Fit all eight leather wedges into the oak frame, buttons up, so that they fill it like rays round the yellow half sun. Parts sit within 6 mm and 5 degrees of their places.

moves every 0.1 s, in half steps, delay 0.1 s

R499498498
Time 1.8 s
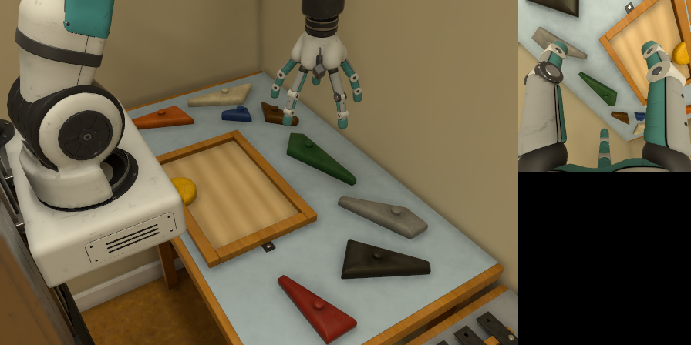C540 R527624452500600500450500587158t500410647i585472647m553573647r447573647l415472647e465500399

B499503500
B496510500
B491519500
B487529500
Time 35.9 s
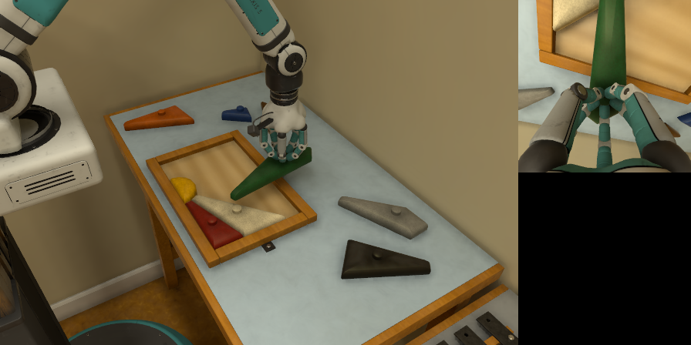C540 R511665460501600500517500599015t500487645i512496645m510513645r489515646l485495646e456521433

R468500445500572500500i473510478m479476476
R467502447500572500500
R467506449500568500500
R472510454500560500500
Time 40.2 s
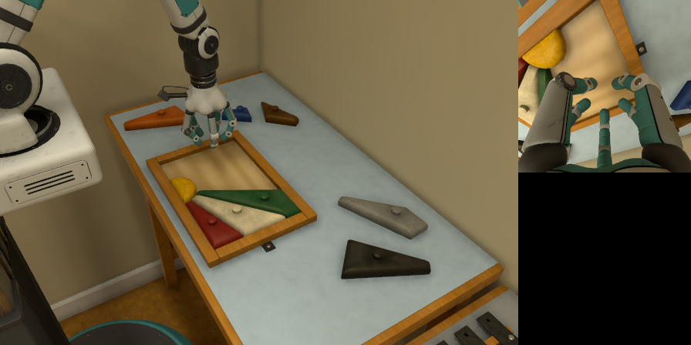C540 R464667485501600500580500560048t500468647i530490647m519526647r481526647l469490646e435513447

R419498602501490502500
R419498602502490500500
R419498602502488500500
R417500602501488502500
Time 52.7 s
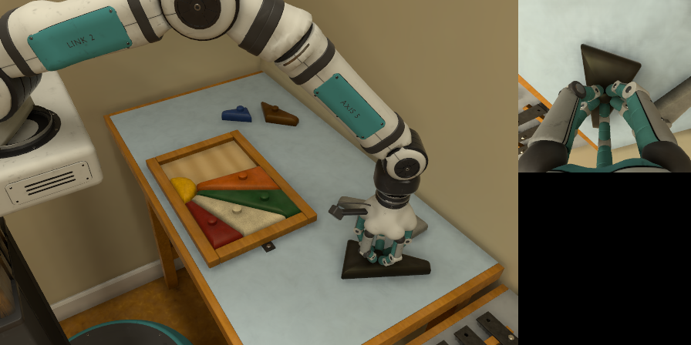C540 R558680400500600500579500561016t500484646i516495647m509513647r491512646l485495647e481551402

hold
hold
R498478501
R496456501
R492438506500504500500
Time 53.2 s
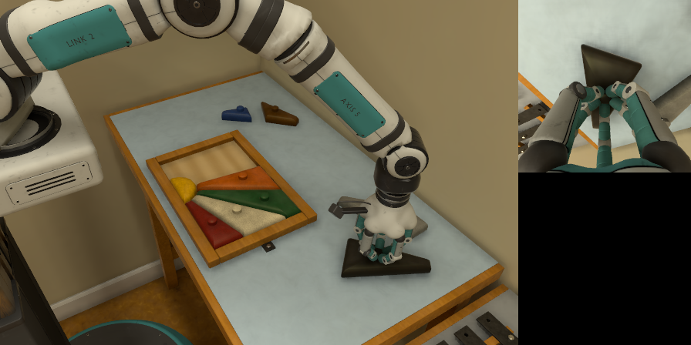C540 R558678400500600500579500561015t500485646i516495646m509513646r491512646l486496646e480550402

R482436514500512500500
R463448536500532500500
R442466556500550500500
R426482571500560500500
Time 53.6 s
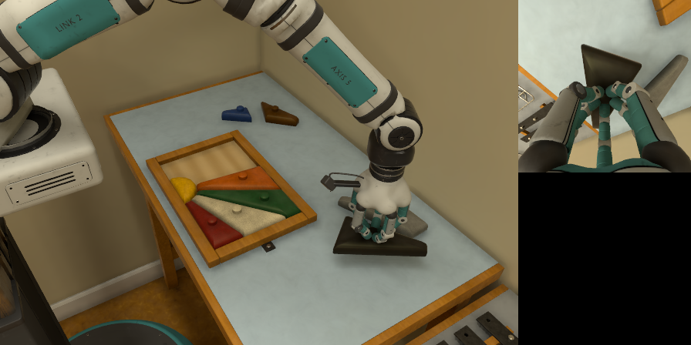C540 R553667405500600500588500548015t500485646i516495646m509513646r491512646l486496646e475539404

R419490575500566500500
R416496579502570500500
R416498579502570500500
R416498577501570502500
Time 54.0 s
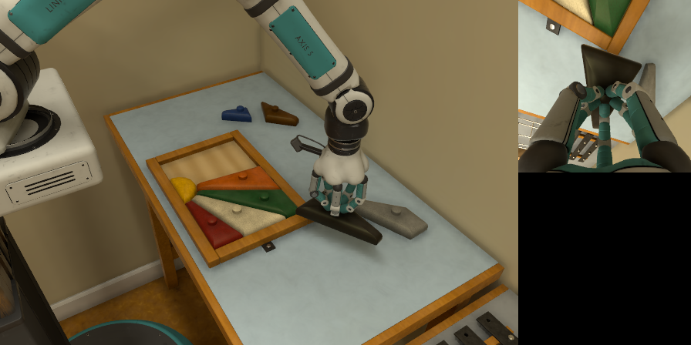C540 R535665421501600500600499501015t500485646i516495646m509513646r491512646l486496646e468528412

R416498577501570502500
R418498577500570500500
R418498577500570500500
R418498577502570500500m482472476l531509476
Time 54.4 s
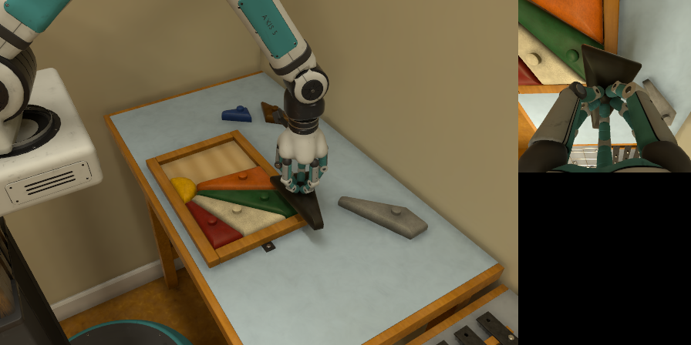C540 R518665438501600499587499451015t500485646i516495646m509513646r491512646l486496646e460521420

R417498575502570500500
R417498575501570502500
R418498577501570502500
R418498577502570500500
